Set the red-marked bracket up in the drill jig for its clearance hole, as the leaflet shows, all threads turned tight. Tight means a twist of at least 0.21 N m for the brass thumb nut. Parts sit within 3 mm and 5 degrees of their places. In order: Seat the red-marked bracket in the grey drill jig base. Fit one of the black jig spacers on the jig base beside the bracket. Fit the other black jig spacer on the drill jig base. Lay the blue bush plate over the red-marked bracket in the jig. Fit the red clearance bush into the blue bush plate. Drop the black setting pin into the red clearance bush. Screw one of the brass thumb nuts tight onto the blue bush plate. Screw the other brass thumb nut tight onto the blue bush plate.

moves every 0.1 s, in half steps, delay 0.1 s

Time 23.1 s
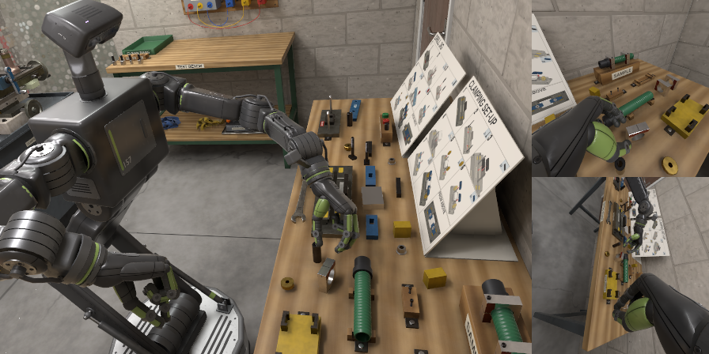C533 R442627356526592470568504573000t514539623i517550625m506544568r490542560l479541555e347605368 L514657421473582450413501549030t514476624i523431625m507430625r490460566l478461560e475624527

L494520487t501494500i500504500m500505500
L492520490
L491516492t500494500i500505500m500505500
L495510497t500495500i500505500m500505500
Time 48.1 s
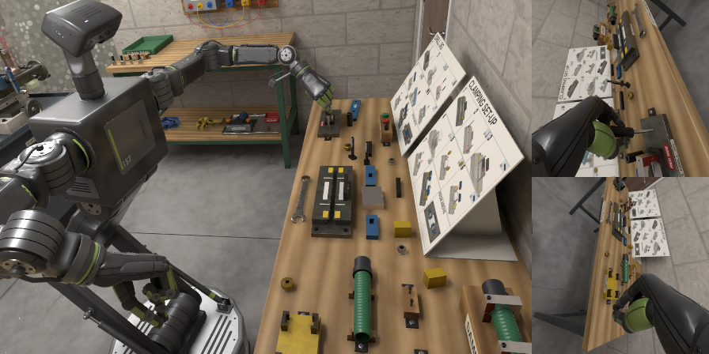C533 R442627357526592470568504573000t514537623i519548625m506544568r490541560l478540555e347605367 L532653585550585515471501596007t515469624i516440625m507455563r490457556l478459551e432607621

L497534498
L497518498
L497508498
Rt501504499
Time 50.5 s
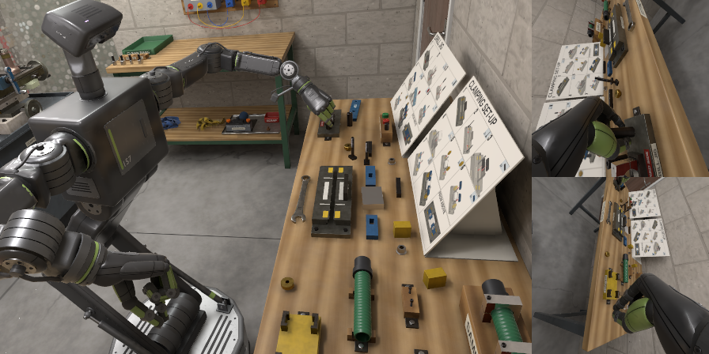C533 R442627357526592470568505573000t514537623i518548625m506544568r490541560l478540555e347605367 L533665585551585515471501596010t516472625i516439626m507455563r490457555l478459551e433608621

Ri500502500 L499496502t499504499i499493500m500502506r500502507l500501504
Ri500502500 L499482502t499502500m500500506l500501503
Ri500502500 L499468502m499500506r500502510l501502505
Ri500502500 L499456502500502500500m499500506r500501506l500500503
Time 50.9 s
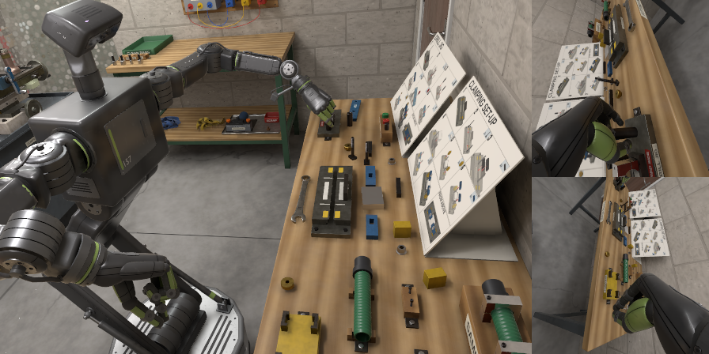C533 R442627357526592470568505573000t514537623i518548625m506544568r490541560l478540555e347605367 L533663585550585515471501596018t515476624i515432625m507456568r490459562l478460555e433607621

Ri500502500 L499452502t500499500m500501504r500500502l500500502
Ri500502500 L500448500500498500500m500501503r500500499l500500502
Ri500502500 L498448499499496502500t500501500i500498500r500500499
Ri500502500 L496458495500494504500m500500501r500500501
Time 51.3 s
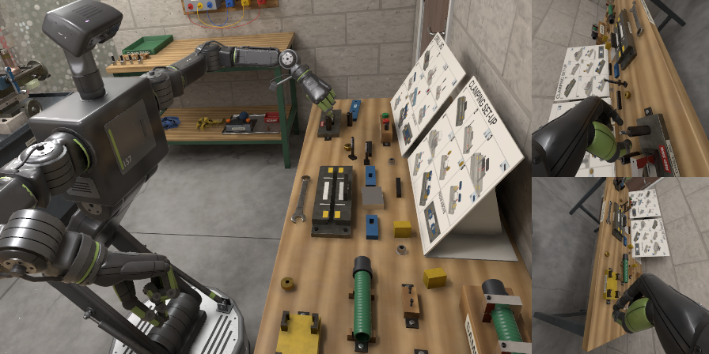C533 R442627357526592470568505573000t514537623i518548625m506544568r490541560l478540555e347605367 L533654585550585515471501596017t515476624i515431625m506457573r490459566l478460558e432607621

Ri500502500 L496470495500492504500r500500501l501500501
Ri500502500 L498484496501494503500
Ri500502500 L498494499
Ri500502500
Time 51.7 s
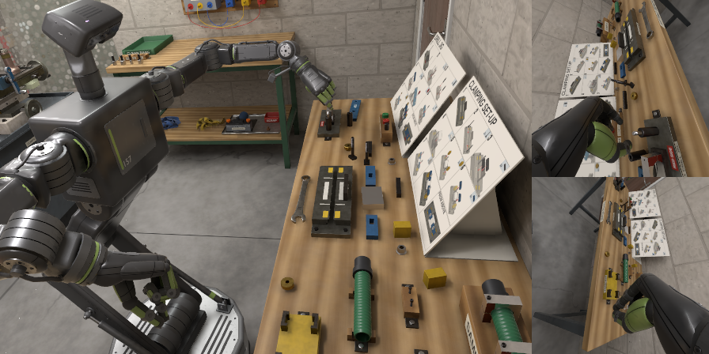C533 R442627357526592470568505573000t514537623i518548625m506544568r490541560l478540555e347605367 L532647584547587517466500594019t515477624i515429625m506457574r490460566l479460559e432606621

Ri500502500
Ri500502500
Ri500502500
Ri500502500 B503504500
Ri500502500 B510514500
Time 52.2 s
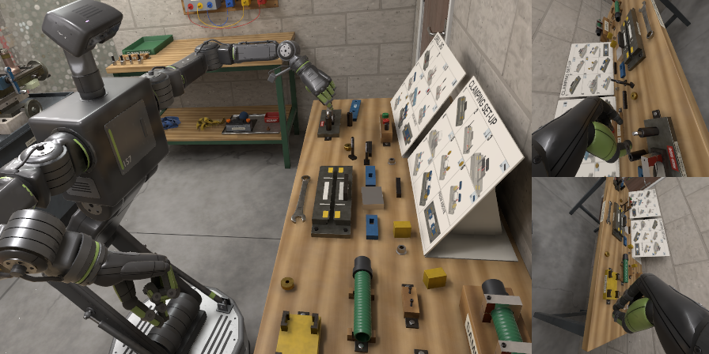C533 R442627357526592470568504573000t514537623i519548625m506544568r490541560l478540555e347605367 L532648584547587517466500594019t515477624i515429625m506457574r490460566l479460560e432606621

Ri500502500 B518527500
Ri500502500 B523535500
Ri500502500 B524536500
Ri500502500 B519528500
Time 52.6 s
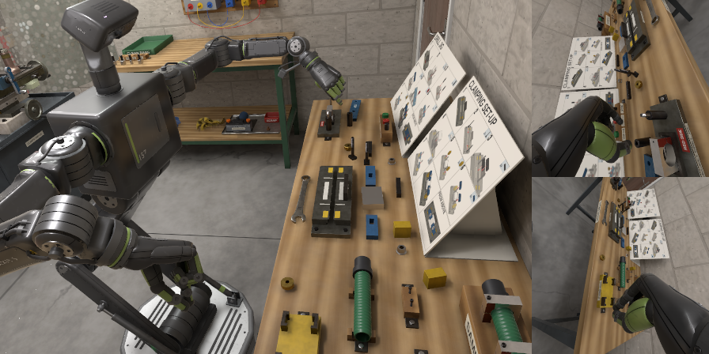C533 R453627366526592470568504573000t514537623i519548625m506544568r490541560l478540555e357605375 L543648593547587517466500594019t515477624i515429625m506457574r490460566l479460560e442606628

Ri500502500 B510514500
Ri500502500
Ri500502500
Ri500502500
